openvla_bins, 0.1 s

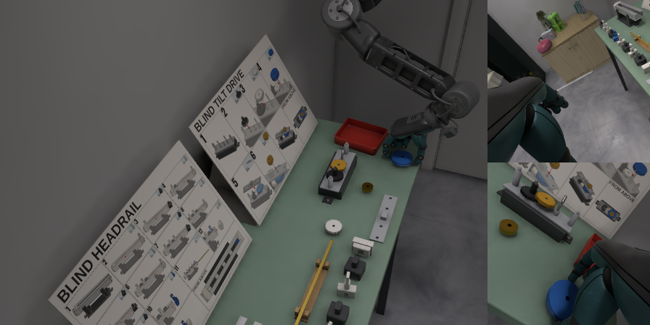R 412 -16 1395, 7 74 67, -91 -23 35, 41, tips 15 8 124, 15 85 126, 7 43 70, -10 41 61. L 577 -141 1104, 8 74 67, 25 -67 70, 96, tips 15 12 123, 21 -106 124, 4 -106 125, -13 -107 122. Camera 1796, -8 -74 -67

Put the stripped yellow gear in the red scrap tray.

126 123 123 128 128 128 106 128 128 128 128 128 128 128 128 128 128 128 129 128 128 128 128 128 128 255 128 128 128 128 128 128 128 128 128 128 128 128
